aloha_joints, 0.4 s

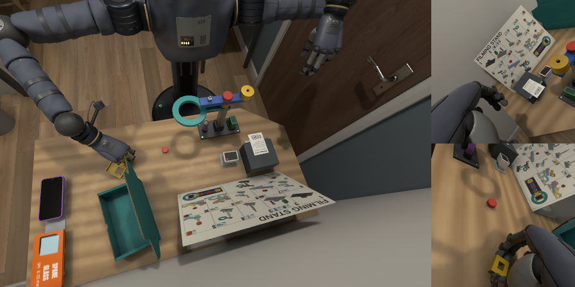R joints 96 83 -113 110 111 -42 -42, 453 -332 16, 1 3 -100, 57 82 3, 23, tips 15 26 124, 23 64 125, 6 64 125, -10 40 63, -21 39 57. L joints 120 79 -71 123 105 -93 29, 380 300 333, 0 0 -100, -94 35 0, 56, tips 15 -11 124, 24 -82 126, 6 -82 125, -10 -40 66, -21 -39 60. Torso joints 576. Base. Camera 750 -140 784, -33 20 -92, 24 96 12
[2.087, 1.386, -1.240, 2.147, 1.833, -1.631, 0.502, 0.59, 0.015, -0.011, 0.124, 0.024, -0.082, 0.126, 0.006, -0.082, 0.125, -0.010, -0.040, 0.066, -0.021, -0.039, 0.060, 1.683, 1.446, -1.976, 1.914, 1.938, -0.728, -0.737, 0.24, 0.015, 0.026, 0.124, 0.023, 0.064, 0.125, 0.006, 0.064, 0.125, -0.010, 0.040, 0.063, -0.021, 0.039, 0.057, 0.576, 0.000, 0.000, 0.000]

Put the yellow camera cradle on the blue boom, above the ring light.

[2.088, 1.387, -1.240, 2.147, 1.834, -1.631, 0.502, 0.59, 0.015, -0.010, 0.124, 0.024, -0.083, 0.126, 0.006, -0.082, 0.125, -0.010, -0.040, 0.065, -0.021, -0.039, 0.060, 1.707, 1.457, -1.953, 1.929, 1.926, -0.769, -0.707, 0.08, 0.017, 0.050, 0.117, 0.022, 0.052, 0.121, 0.005, 0.051, 0.120, -0.010, 0.040, 0.059, -0.021, 0.040, 0.055, 0.576, 0.000, 0.000, 0.000]
